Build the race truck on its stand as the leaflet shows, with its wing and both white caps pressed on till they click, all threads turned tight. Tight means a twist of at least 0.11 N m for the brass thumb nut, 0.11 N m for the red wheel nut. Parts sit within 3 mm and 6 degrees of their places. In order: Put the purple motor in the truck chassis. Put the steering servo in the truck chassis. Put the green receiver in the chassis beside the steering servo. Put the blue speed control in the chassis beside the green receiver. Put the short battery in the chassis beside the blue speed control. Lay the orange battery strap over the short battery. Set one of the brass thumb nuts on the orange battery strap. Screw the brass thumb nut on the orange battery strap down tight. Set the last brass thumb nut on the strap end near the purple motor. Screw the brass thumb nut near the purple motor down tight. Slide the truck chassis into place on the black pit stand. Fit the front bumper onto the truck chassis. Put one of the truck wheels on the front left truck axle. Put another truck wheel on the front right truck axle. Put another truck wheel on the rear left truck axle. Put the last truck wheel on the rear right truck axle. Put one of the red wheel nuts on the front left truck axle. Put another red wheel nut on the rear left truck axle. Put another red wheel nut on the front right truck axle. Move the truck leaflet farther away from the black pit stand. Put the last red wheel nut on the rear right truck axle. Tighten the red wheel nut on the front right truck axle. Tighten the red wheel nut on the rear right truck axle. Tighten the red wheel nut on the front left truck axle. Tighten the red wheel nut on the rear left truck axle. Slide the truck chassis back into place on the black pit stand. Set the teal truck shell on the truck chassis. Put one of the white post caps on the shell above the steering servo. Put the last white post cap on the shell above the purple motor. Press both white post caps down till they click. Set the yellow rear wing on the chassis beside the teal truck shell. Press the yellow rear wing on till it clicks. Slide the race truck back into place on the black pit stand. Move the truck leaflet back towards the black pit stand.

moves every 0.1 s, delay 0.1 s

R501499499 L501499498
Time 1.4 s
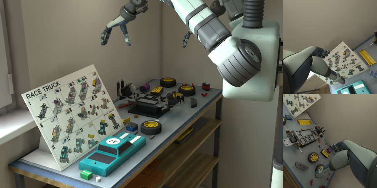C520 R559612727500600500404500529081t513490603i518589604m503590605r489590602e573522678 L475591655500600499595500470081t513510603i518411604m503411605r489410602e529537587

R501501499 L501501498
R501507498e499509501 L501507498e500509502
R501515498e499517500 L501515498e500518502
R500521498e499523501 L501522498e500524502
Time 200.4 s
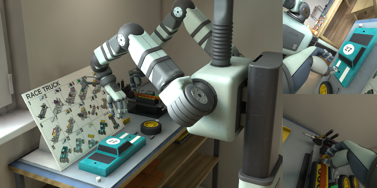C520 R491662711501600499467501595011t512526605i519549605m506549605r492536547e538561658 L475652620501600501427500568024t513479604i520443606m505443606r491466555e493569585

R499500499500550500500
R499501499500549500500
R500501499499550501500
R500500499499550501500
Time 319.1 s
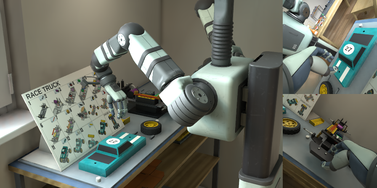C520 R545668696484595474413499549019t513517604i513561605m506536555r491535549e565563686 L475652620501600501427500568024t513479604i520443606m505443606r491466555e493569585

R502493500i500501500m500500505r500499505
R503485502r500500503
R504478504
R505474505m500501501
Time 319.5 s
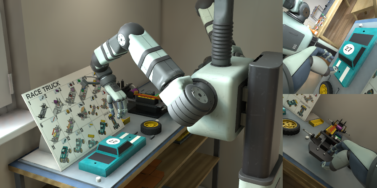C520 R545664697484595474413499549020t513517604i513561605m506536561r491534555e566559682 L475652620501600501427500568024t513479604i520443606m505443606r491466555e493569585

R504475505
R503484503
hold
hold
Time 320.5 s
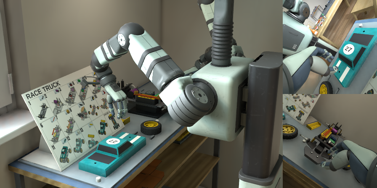C520 R546656699485595474413499549020t513517604i513562605m506537562r491534555e567554677 L475652620501600501427500568024t513479604i520443606m505443606r491466555e493569585

hold
R499495505501499499500
R498491510503499499500
R498492508503499499500
hold
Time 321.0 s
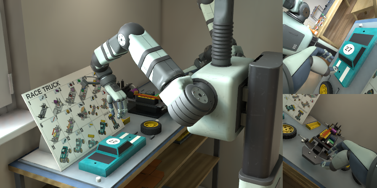C520 R546654701486596476412499548020t513517604i513562605m506537562r491534555e566553675 L475652620501600501427500568024t513479604i520443606m505443606r491466555e493569585

hold
hold
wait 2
Rt500495501i500508500m499501504r500500501
Rt500479500i501524497m498510520r500501513
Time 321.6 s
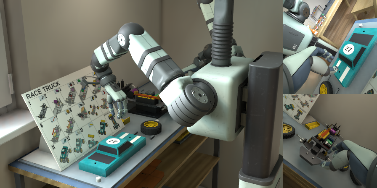C520 R546654702486596476412499548022t513515605i513564605m505537563r491534555e566553675 L475652620501600501427500568024t513479604i520443606m505443606r491466555e493569585

Rt499464494i503537491m498539534r498521536
Rt499462486i504534488m498565524r497553539
Rt499473486i504525488m500562506r496574516
Rr500556496
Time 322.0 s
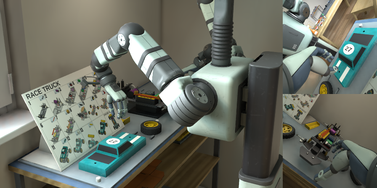C520 R546654702486596476412499548081t512476596i516604594m503597597r488583599e566553675 L475652620501600501427500568024t513479604i520443606m505443606r491466555e493569585

Rt501494494i501506496
Rt501498497r502508495
R500498500t501501501i500497503m500498502r501498502
R498492509503499499500t500505505i500493506m500494505r500493505
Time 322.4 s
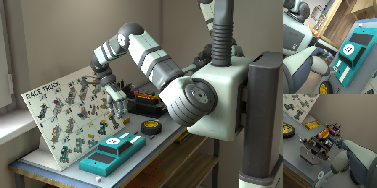C520 R546654702486596476412499548081t513470590i517610590m503610591r490610589e566553675 L475652620501600501427500568024t513479604i520443606m505443606r491466555e493569585

R496485520507497497500t500508507i500493505m500491507r500490507
R493483530511495495500t500509506i500492505m500495504r500496504
R491485536515494493500i500494504m500495504r500496503
R491491537517494493500t500500501i500497501m500499500
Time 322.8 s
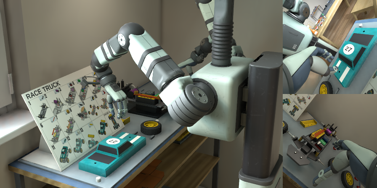C520 R543648714494599490409499542081t513479598i517600598m503602598r490601596e562552671 L475652620501600501427500568024t513479604i520443606m505443606r491466555e493569585

R492498535517494493500t500502500i500494502m500496501
R493507533517494493500t500497498i500499501m500498501
R493516533516494493500t500501500e478520512
R493529530513495494500t500504502i500501499
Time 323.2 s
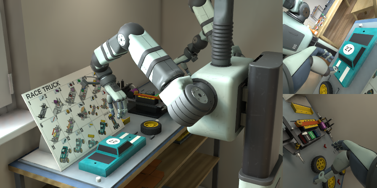C520 R540651729503599513406499533081t513479597i517598599m504599600r490599597e555557673 L475652620501600501427500568024t513479604i520443606m505443606r491466555e493569585

R494539527510496495500t500513506i500495502m500497501
R496538521507498497500t500501500i501500500m499500500
R498531514504499499500t500503501i500497502m500499501
R499516506t500494497i500503499m500501500
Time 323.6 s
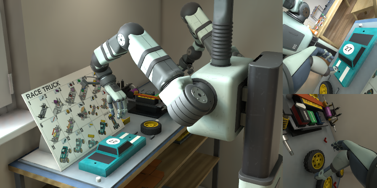C520 R538666740507597523404500530081t513485600i518596600m503598600r490599597e550569683 L475652620501600501427500568024t513479604i520443606m505443606r491466555e493569585

R500505500
R500499498501500500500
hold
hold
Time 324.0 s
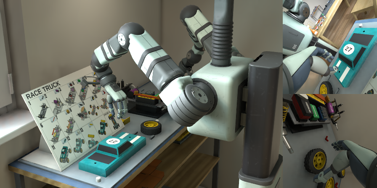C520 R537668740507597524404500530081t513481598i518598599m503598600r490599597e550570683 L475652620501600501427500568024t513479604i520443606m505443606r491466555e493569585

R502510502
R503521506
R503524507
R502520505
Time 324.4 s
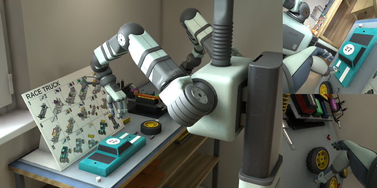C520 R538675742507597524404500530081t513480598i518598599m503598600r490599597e551575688 L475652620501600501427500568024t513479604i520443606m505443606r491466555e493569585

R502517502
R502513502
R501508501
hold
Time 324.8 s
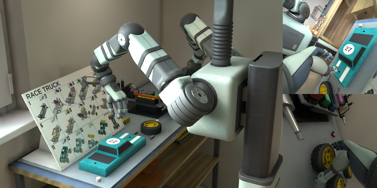C520 R539681744507597524404500530081t513480598i518598599m503598600r490599597e551580691 L475652620501600501427500568024t513479604i520443606m505443606r491466555e493569585

hold
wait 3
R501498499
hold
hold
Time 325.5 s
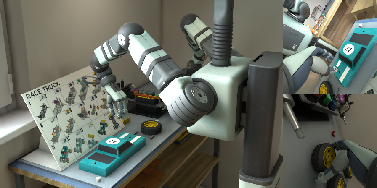C520 R539681744507597524404500530081t513480598i518598599m503598600r490599597e551580691 L475652620501600501427500568024t513479604i520443606m505443606r491466555e493569585

hold
Rt500503501i500496502m500497502r500497502
Rt500504502i500495503m500495503r500496503
Ri500495503m500495503r500496503
Rt500502502i500496503m500495503r500495503
Rt500502501i500495502m500495502r500494503
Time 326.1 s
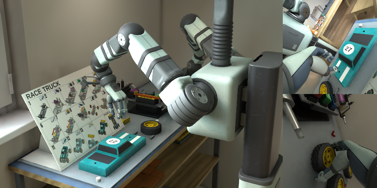C520 R539681744507597524404500530081t513484600i518593602m503593603r490595600e551580691 L475652620501600501427500568024t513479604i520443606m505443606r491466555e493569585

Rt500502501i500494502m500495501r500494502
Rt500503502i500499501m500495501r500495501
Rt500504502i500502499m500495500r500496500
Rt500505502m500495500r500495500
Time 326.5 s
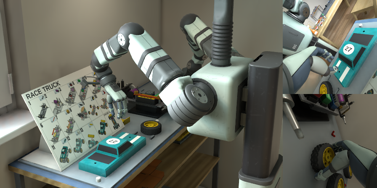C520 R539681744507597524404500530081t512486601i517590604m503588605r490589602e551580691 L475652620501600501427500568024t513479604i520443606m505443606r491466555e493569585

Rt500501500m500495500r500495500
Rt500510503i500495502m500497501r500498500
Rt500521504i500489504m500494501
Rt501531504i500484504m500491501
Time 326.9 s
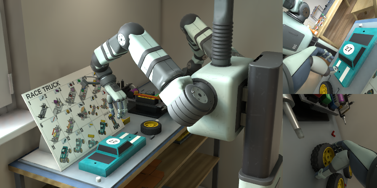C520 R539681744507597524405500530081t512489603i517589604m503585605r490583602e551580691 L475652620501600501427500568024t513479604i520443606m505443606r491466555e493569585

Rm500490500
R500498499t501532503i499480504m500485499r500498500
R500496499t501531503r500496500
R501489499
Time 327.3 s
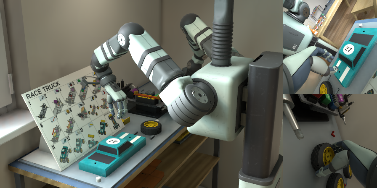C520 R539680744507597524404500530081t512491604i517588604m503585605r490583602e551580691 L475652620501600501427500568024t513479604i520443606m505443606r491466555e493569585

R501480498t501532503i500482504m501486500r500495501
R500473498
R500471498
R500478498
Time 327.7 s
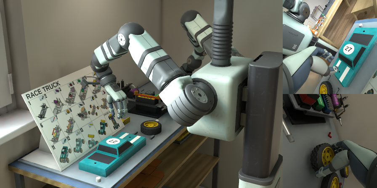C520 R539674744507597524404500530081t513490603i518588604m503585605r490581602e552575688 L475652620501600501427500568024t513479604i520443606m505443606r491466555e493569585

R501488499
hold
hold
hold
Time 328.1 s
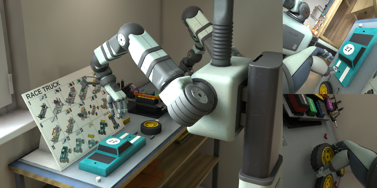C520 R539668744507597524404500530081t513490603i518588605m503585605r490580602e552571686 L475652620501600501427500568024t513479604i520443606m505443606r491466555e493569585

hold
R501496497496500501500
R503493496491500502500
R505490495486501503500
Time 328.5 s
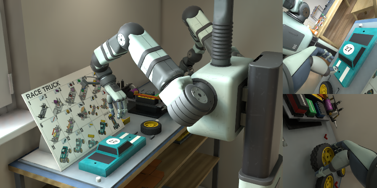C520 R539667743506598518404500529081t513490603i518588605m503585605r490580602e554571687 L475652620501600501427500568024t513479604i520443606m505443606r491466555e493569585

R506489493483501503500
R506489492482501504500t500533504i498483504r500498500
R506490492482501504500
R506491492482501504500
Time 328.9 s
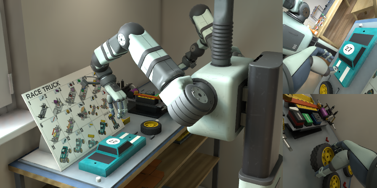C520 R541664740502600496405503530081t512489603i518589604m503584605r490580602e561570690 L475652620501600501427500568024t513479604i520443606m505443606r491466555e493569585

R505493493482501504500
R505495494482501505500
R505497495482502506500
R504498496483502507500
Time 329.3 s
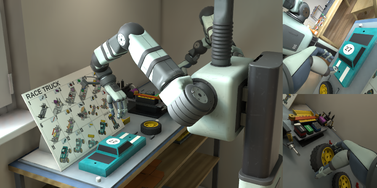C520 R543661737495594467405505531081t512489603i517589604m503584605r489580602e575575697 L475652620501600501427500568024t513479604i520443606m505443606r491466555e493569585

R503498497483502507500
R504498497483502508500
R504498496484502508500
R504499496485502509500e537533510
